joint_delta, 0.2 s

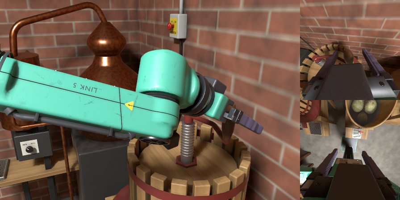R joints 154 7 -94 67 150 -115 72, 331 13 1383, 0 0 -100, 0 -100 0, 80. L joints -33 131 14 87 72 -23 65, 669 452 1216, 82 22 -52, 26 -97 0, 80. Torso joints 823. Camera 339 90 1427, 35 87 -34, 93 -37 0

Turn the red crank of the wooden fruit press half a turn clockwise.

L498501500495509502491475
